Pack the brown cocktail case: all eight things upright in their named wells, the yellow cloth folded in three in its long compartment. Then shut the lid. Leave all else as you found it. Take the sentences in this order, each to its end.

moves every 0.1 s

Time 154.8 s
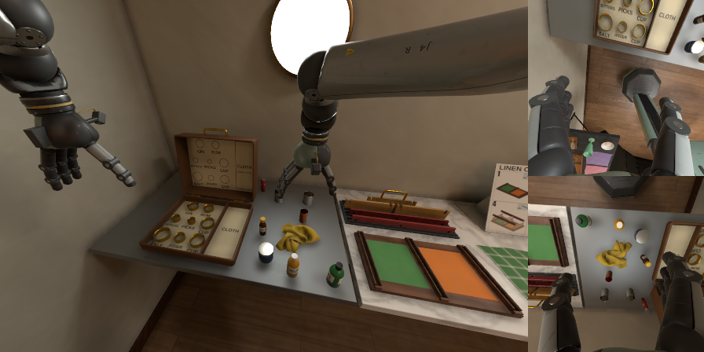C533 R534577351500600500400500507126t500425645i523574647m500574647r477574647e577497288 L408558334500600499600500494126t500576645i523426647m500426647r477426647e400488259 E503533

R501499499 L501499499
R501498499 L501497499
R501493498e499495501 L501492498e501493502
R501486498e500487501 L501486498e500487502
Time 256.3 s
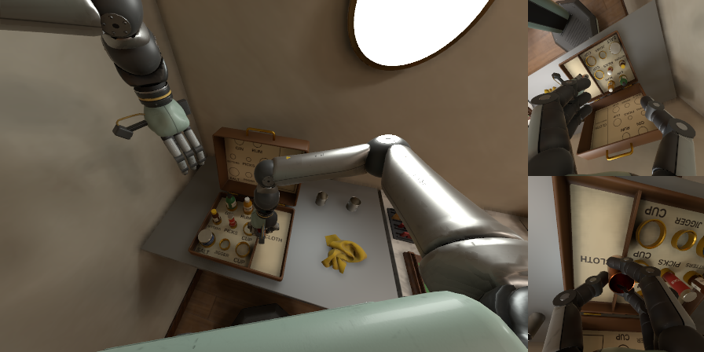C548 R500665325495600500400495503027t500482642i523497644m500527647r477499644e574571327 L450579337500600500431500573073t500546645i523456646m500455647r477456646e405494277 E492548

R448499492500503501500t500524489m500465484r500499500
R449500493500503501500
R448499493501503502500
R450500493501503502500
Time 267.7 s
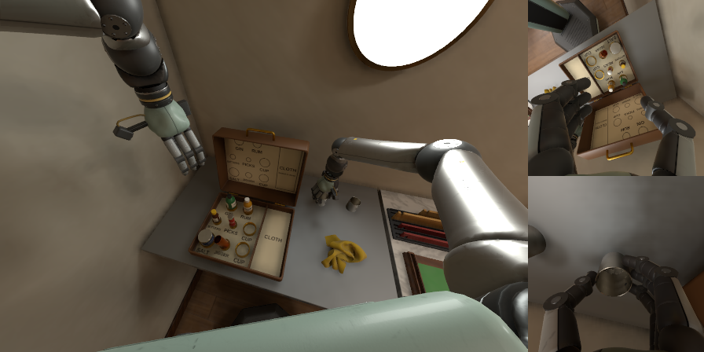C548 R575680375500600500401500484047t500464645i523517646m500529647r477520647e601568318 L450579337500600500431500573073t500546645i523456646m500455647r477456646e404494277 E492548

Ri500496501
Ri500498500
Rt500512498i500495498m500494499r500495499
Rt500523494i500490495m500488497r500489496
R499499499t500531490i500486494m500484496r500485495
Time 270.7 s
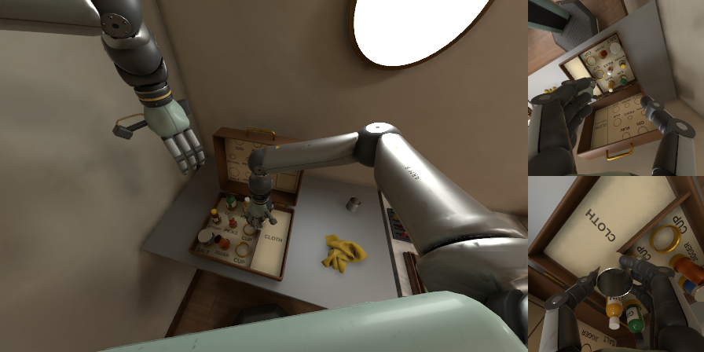C548 R500665338499600498419498441042t500467645i523514646m500528647r477519647e564565329 L450579337500600500431500573073t500546645i523456646m500455647r477456646e405494277 E492548

R470506498500496500500
R483508499501497501500
R494507498i500489496
hold
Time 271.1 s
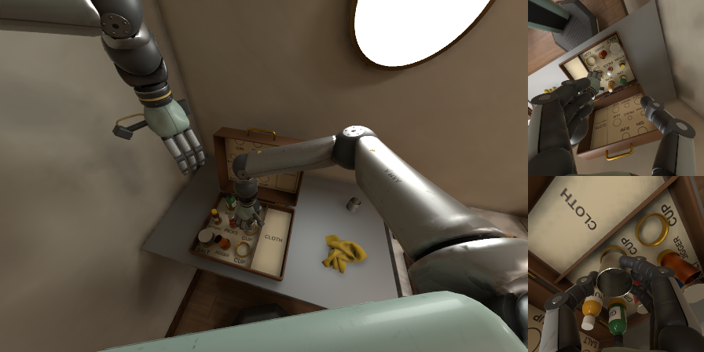C548 R488669337499600498423498436042t500467645i523514646m500528647r477519647e555566329 L450579337500600500431500573073t500546645i523456646m500455647r477456646e405494277 E492548

R501499499
hold
hold
hold
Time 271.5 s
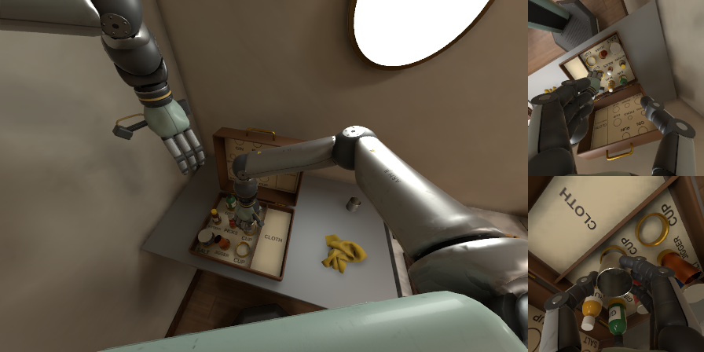C548 R488669337498600499423498436042t500467645i523514646m500528647r477519647e555566329 L450579337500600500431500573073t500546645i523456646m500455647r477456646e405494277 E492548

hold
R502499499
hold
hold
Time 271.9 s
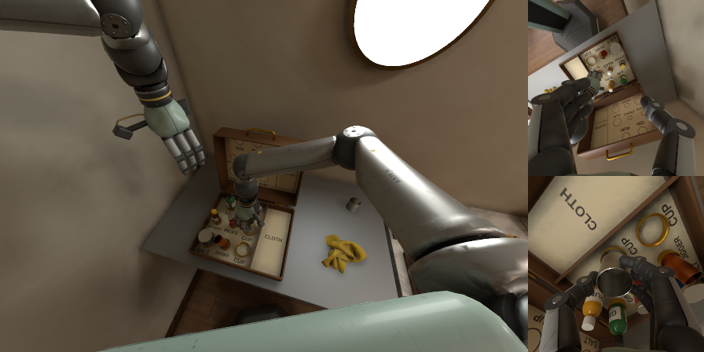C548 R488669337498600499423498436042t500467645i523514646m500528647r477519647e555566329 L450579337500600500431500573073t500546645i523456646m500455647r477456646e405494277 E492548

hold
R500500499
R500502500
R501504500
R501505499
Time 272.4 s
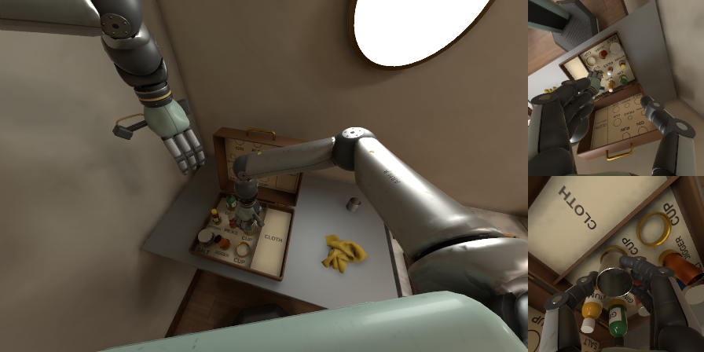C548 R488671338498600499423498436042t500467645i523514646m500528647r477519647e555567328 L450579337500600500431500573073t500546645i523456646m500455647r477456646e405494277 E492548

R501505499
R501505499
R501505499
R501505499
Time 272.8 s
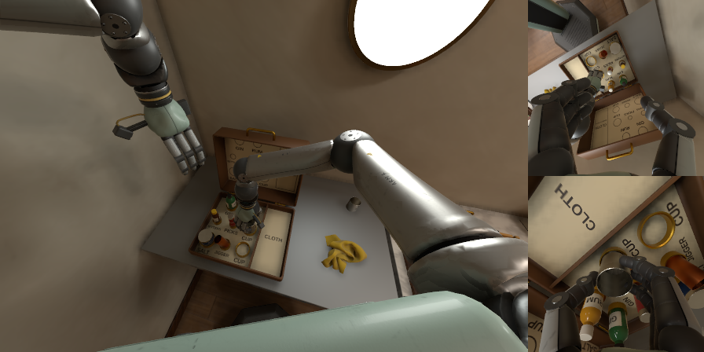C548 R488673338498600499423498436042t500467645i523514646m500528647r477519647e554569328 L450579337500600500431500573073t500546645i523456646m500455647r477456646e405494277 E492548

R501505499
R501505499
R501504499
R501505499
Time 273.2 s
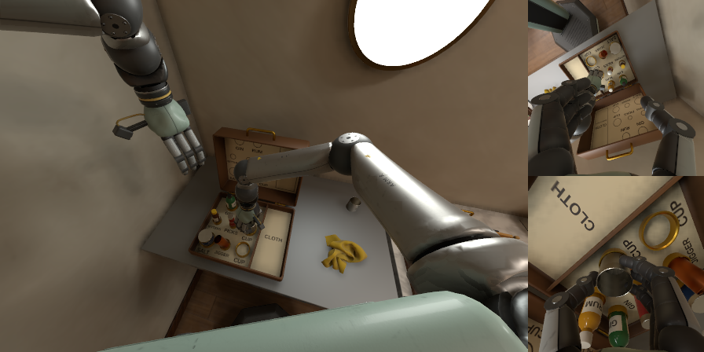C548 R488676338498600499423498436042t500467645i523514646m500528647r477519647e554570328 L450579337500600500431500573073t500546645i523456646m500455647r477456646e405494277 E492548

R501505499
R501505499
R501504499
R501503499
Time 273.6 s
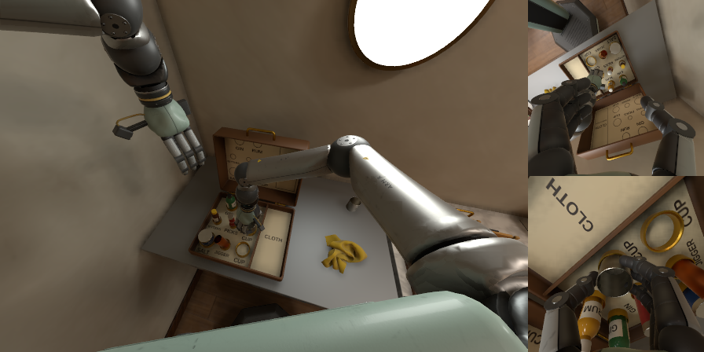C548 R489678338498600499423498436042t500467645i523514646m500528647r477519646e554572328 L450579337500600500431500573073t500546645i523456646m500455647r477456646e405494277 E492548

Rt500524493r500486495
Rt500527492i500487495m500483495r500484495
Rt500530490i500485494m500481494r500483494
R501499499t500532488i500484493m500480493r500482493
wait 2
